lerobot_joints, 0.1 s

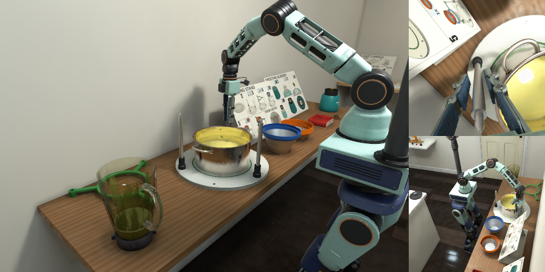R joints -12 52 -33 78 31 59 -95, 619 -83 149, 0 1 -100, -93 38 0, 31. Torso joints 429. Base. Camera -152 932 564, 63 -69 -37, -74 -67 0
{"j1.pos": -11.7, "j2.pos": 52.4, "j3.pos": -33.2, "j4.pos": 77.6, "j5.pos": 31.0, "j6.pos": 59.0, "j7.pos": -95.0, "grip.pos": 22, "t1.pos": 429.2, "forward.pos": 0.0, "left.pos": 0.0, "turn_left.pos": 0.0}

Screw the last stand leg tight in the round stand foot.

{"j1.pos": -8.3, "j2.pos": 50.8, "j3.pos": -27.6, "j4.pos": 77.6, "j5.pos": 26.1, "j6.pos": 57.8, "j7.pos": -121.7, "grip.pos": 22, "t1.pos": 428.4, "forward.pos": 0.0, "left.pos": -0.1, "turn_left.pos": 0.0}
